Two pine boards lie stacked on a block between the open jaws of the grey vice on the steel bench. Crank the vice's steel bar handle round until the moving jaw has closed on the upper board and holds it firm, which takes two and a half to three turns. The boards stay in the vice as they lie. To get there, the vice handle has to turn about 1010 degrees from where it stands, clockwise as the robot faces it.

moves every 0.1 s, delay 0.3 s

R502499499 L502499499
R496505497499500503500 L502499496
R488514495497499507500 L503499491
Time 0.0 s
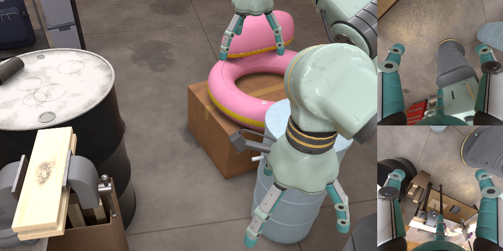C541 R537604442500600500517500401142t500418647i571541647m429541647e582571395 L540616329500600500483500599142t500582647i571459647m429459647e588581284

R478527493494498512500 L504499482
R470538490491498516500 L506499473
R465545488489499518500 L507499465
R462549486488499519500 L508499461
R462550486487500519500 L508499460
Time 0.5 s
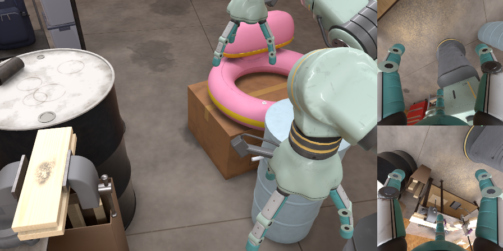C541 R530612440489599493519495402142t500418647i571541647m429541647e580573391 L541616324500600500483500599142t500582647i571459647m429459647e589581278

R462550485487501519500 L508499462
R463550484486503517500e478520500 L507499468
R463550482485504516500e477523502 L505499476
R464550481484505514500 L504499485
R464551481484506513500
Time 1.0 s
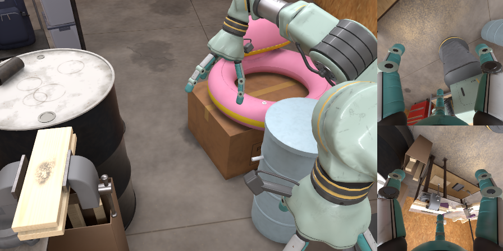C541 R512635433463589474522481404142t500418647i571541647m429541647e571581388 L544616308500600500483500599142t500582647i571459647m429459647e593580263

R465550480484507512500
R465550478484509511500
R465549476484510510500
R465550475484512509500
R465549475485513508500e475544490
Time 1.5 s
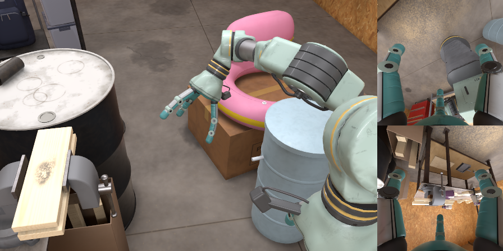C541 R495657424444572459518462409142t500418647i571541647m429541647e560593389 L544616304500600500483500599142t500582647i571459647m429459647e594580260

R466549474485515507500e477546486
R465548473486516506500e480548481
R465548472486517505500e482551477
R466545473487517504500e485556469
R469541474489517504500e489555466
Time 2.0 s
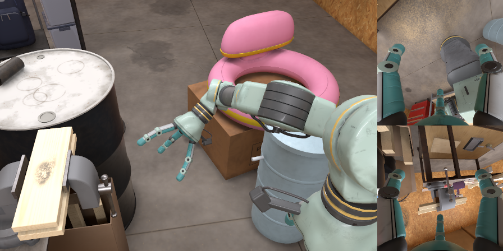C541 R480677414430556456508444417142t500418647i571541647m429541647e551608386 L544616304500600500483500599142t500582647i571459647m429459647e594580260

R474535478491515503500
R479527482493513502500e497537477
R487516488496509502500e499525484 L502499499
R494507493498505501500e500514490
Re500507496
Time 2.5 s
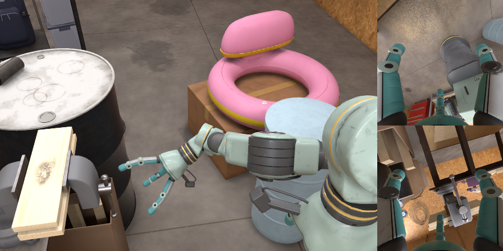C541 R464698403417545467490430429142t500418647i571541647m429541647e545633372 L544616304500600500483500599142t500582647i571459647m429459647e594580260

hold
hold
hold
hold
hold
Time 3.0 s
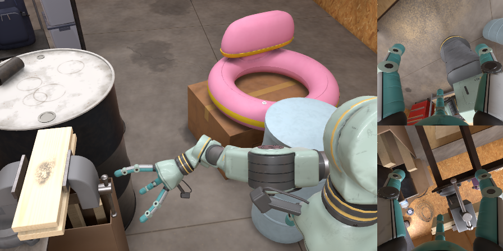C541 R462700401415543470488429431142t500418647i571541647m429541647e545636369 L544616304500600500483500599142t500582647i571459647m429459647e594580260

R502497500 L503498499
R502496500
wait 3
R493505494
R485513487
R482524476
R486530467
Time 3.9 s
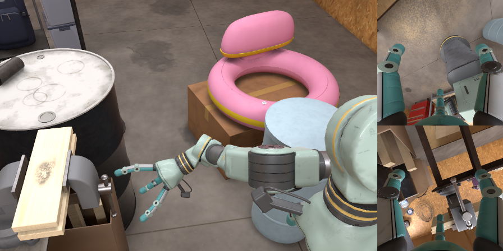C541 R463699401415543470488429431142t500418647i571541647m429541647e545636369 L545615304500600500483500599142t500582647i571459647m429459647e594580260

R496527454
R504517443e510510463
R509500437e515496455
R511484437e518482455
R510467443
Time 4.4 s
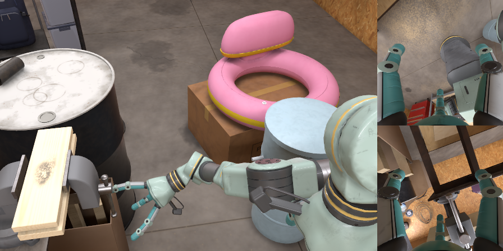C541 R457710390415544470488429431142t500418647i571541647m429541647e546644364 L544615304500600500483500599142t500582647i571459647m429459647e594580260

R508453453m503503501
R505440469e518454480
R502433485m502505500e514445497
R499431505m500506499e509445512
R497435522m498506498e504453522
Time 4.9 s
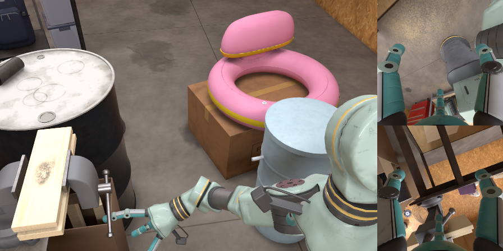C541 R460703366415543470487428431142t500418647i571541647m428538647e554636345 L545615304500600500483500599142t500582647i571459647m429459647e594579259

R495446539m496506497e497464533
R492459552m494505496e491475542
R491477561m493503496e484491548
R490494565m493502497e479508548
R491514563m494501497e475529541
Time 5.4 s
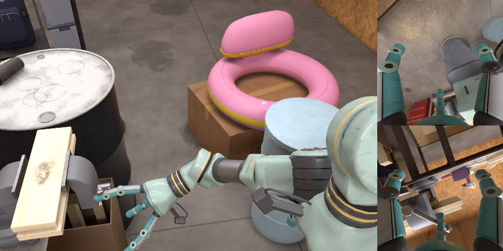C541 R460676367415543470488429431142t500418647i571541647m434542649e558614348 L545615304500600500483500599142t500582647i571459647m429459647e594579259

R492529557m495500498e475541537
R494545545m496498499e476556528
R496555531m497497500
R499562512m498496501
R502563495m500495502
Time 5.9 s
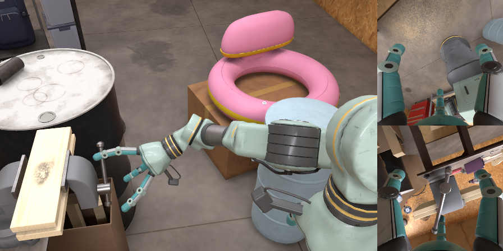C541 R454677396415544470488429431142t500418647i571541647m428546644e548622370 L545615304500600500483500599142t500582647i571459647m429459647e594580260

R505559477m502494502
R507551461m504494503
R509536448m506495503e507520466
R511521439m507497503
R511501435m508497503
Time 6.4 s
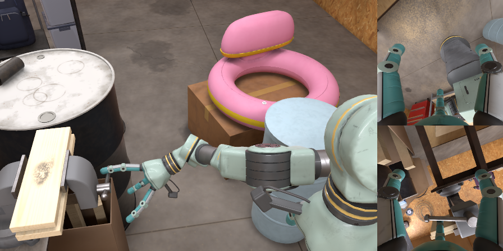C541 R454704397415543470488429431142t500418647i571541647m423542644e545643369 L545615304500600500483500599142t500582647i571459647m429459647e594580260

R511485436
R509466443m507500502e521473456
R508452452e521464464
R505439468e518453479
R502432484m501505500e515449492
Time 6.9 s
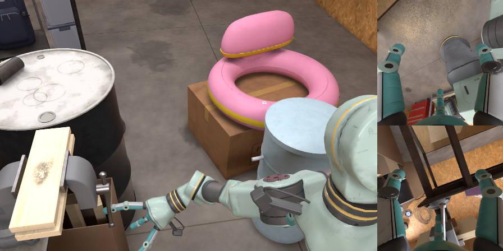C541 R458710374415543470488428431142t500418647i571541647m427537646e550643353 L545615304500600500483500599142t500582647i571459647m429459647e594579260

R499431504m499507499e509450507
R496434521m497509498e504455519
R493443539m495509497
R491456552m493508497
R490474561m491506496
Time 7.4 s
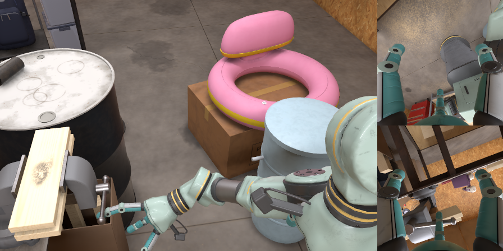C541 R460687362415544470487429431142t500418647i571541647m435535649e558624343 L545615304500600500483500599142t500582647i571459647m429459647e594579260

R490491566m491504496
R491512564m493503497e476522548
R492528559m494501498e476536543
R494544546e477552531
R496554532m498498500e481556524
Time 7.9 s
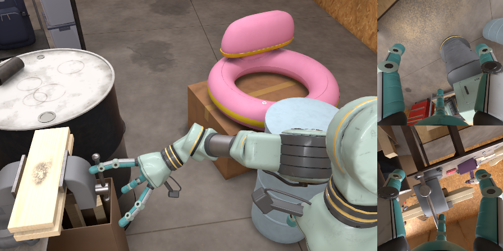C541 R455671382415544470488429431142t500418647i571541647m431546647e554614359 L545615304500600500483500599142t500582647i571459647m429459647e594580259

R499561513m500496500
R502563496m501494501
R505559477m503493502
R507550465m504493503
R506532470m505494503
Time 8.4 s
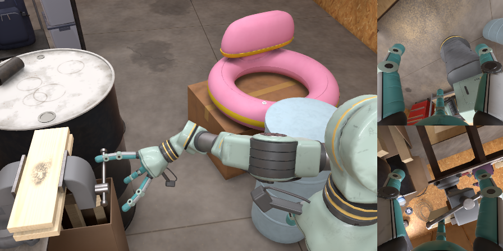C541 R452693401415543470488429431142t500418647i571541647m425547644e544637373 L545615304500600500483500599142t500582647i571459647m429459647e594579259

R504514483m506495503
Rm506496503
Rm506498503
Rm506499502
Rm506499502
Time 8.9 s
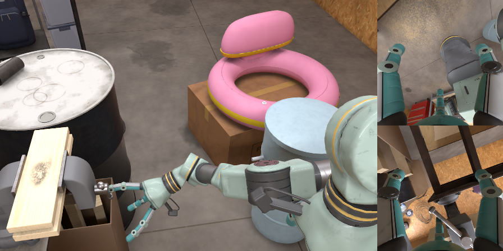C541 R453709392415543470488429431142t500418647i571541647m425540645e545646366 L545615304500600500483500599142t500582647i571459647m429459647e594579259

Rm506500502
R503501487
R507506466e506501478
R510503446m504501501e511496463
R511492436m503502501e516489454
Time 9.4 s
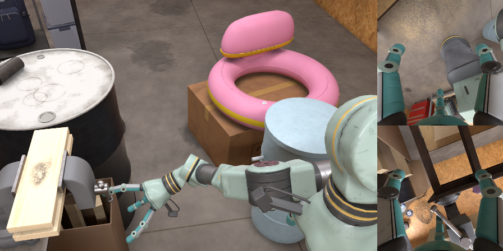C541 R453710391415543470488429431142t500418647i571541647m430539647e545646366 L545615304500600500483500599142t500582647i571459647m429459647e594579259

R510475438e519479454
R509459445m502503500e521470458
R507446459e520461469
R504436475m501505499e517453483
R501432494m499506499e512451498
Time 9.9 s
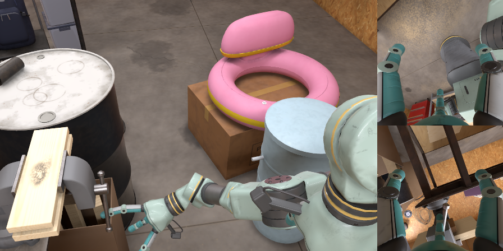C541 R457709372415543470488428431142t500418647i571541647m430538648e550642351 L545615304500600500483500599142t500582647i571459647m429459647e594579260

R498432512m497506498e506454512
R495439530m495506497e500462524
R493450545m494505497e493471535
R492465554m492504497e487482543
R492481556m492503497e483493546
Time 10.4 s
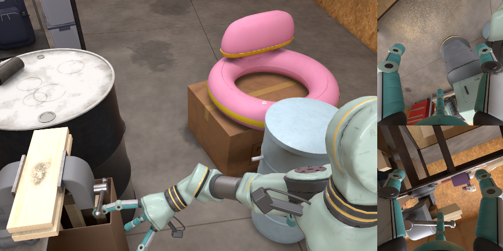C541 R458684362415544470488429431142t500418647i571541647m435540649e558622344 L545615304500600500483500599142t500582647i571459647m429459647e594579259

R492495553m493502497e483503543
R492505545m494500497e483512537
R493510537e484522527
R494512531e486525521
R495513528m493494499
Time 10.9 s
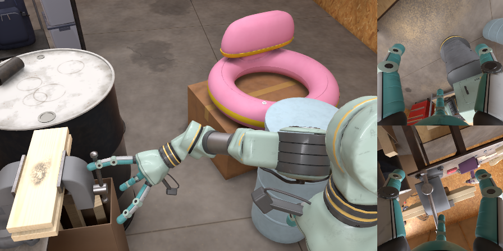C541 R454670383415544470488429431142t500418647i571541647m431545647e553614360 L545615304500600500483500599142t500582647i571459647m429459647e594579260

R495513527m491490499
R495512524m488485500
R497511521m486481501
R498509518m484477501
Rm483474501
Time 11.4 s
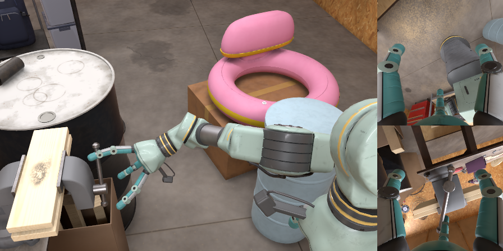C541 R451673394415542469491431429142t500418647i571541647m436557644e549621369 L545615303500600500483500599142t500582647i571459647m429459647e594580260

Rm482471501
Rm480469500
R501506508m478466500
R504500496m477463500 L500499502
R512493484m476461499 L500499502
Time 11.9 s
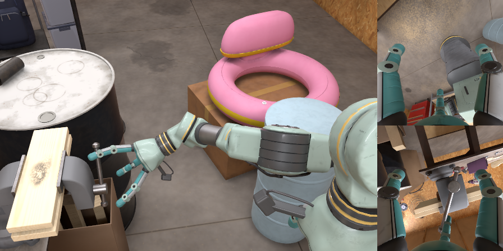C541 R450674396414541470494432427142t500418647i571541647m440561644e548622370 L545615303500600500483500599142t500582647i571459647m429459647e594580261

R522486473m477462498
R536485475m481470496e519474467
R550489486m488479496e520473472 L503498501
R560493498m496489498e518475480
R563497503m507506503e514480487
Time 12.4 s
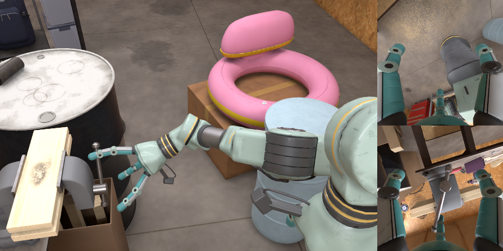C541 R453672390415543470491431428142t500418647i571541647m425537646e551619363 L544616304500600500483500599142t500582647i571459647m429459647e594580260

R558500506m511515503e511483493
R549501505m511517503e508487498
R534501505m507511501e505490501
R519500503m503506501e502496502
R508499503
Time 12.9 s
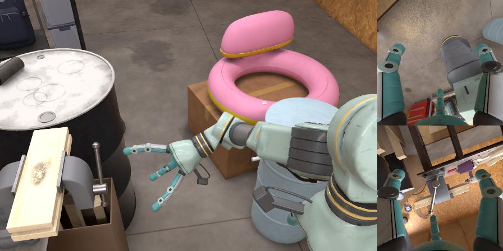C541 R479669389415543470488429431142t500418647i571541647m424532646e559606354 L545615304500600500483500599142t500582647i571459647m429459647e594579259

Rm501501500
R502499501
hold
hold
hold
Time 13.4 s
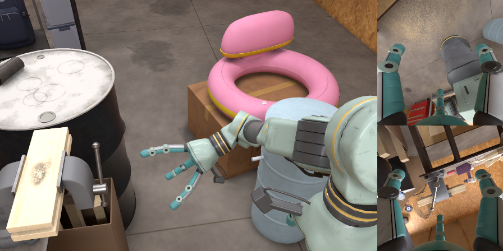C541 R485669390415543470488429431142t500418647i571541647m429541647e560605355 L545615304500600500483500599142t500582647i571459647m429459647e594580260

hold
hold
hold
hold
hold
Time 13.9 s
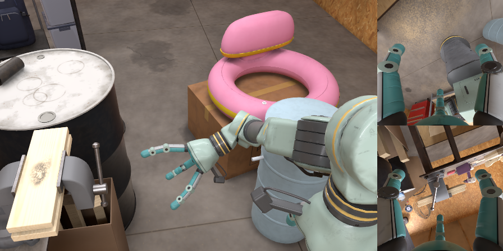C541 R485669390415543470488429431142t500418647i571541647m429541646e560605355 L545615304500600500483500599142t500582647i571459647m429459647e594580260

hold
hold
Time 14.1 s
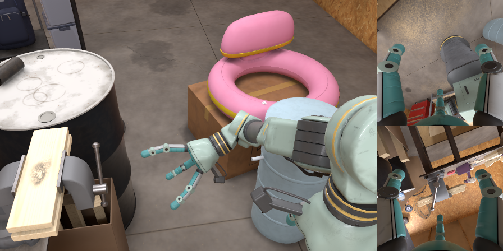C541 R485669390415543470488429431142t500418647i571541647m429541646e560605355 L545615304500600500483500599142t500582647i571459647m429459647e594580260

hold
hold
hold
hold
hold
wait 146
done
